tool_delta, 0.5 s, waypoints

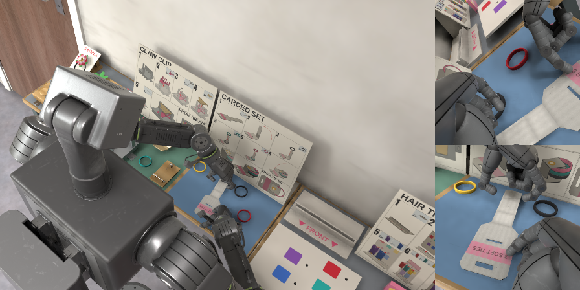R 61 1258 665, -50 84 23, 56 11 82, 38, tips 13 4 104, 12 74 106, 5 36 63, -8 34 56, -18 33 50. L 99 1248 783, 0 100 0, -87 0 49, 27, tips 13 -12 91, 13 -67 92, 5 -37 62, -8 -33 55, -18 -33 50. Base. Camera 1275, 6 79 60, 100 -7 0

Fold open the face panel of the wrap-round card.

R497500503501500501501i498501500m500501500r500500500l500500500 L500499533500500500501t500500500i500501500m500500500r500500500l500500500 B500500500
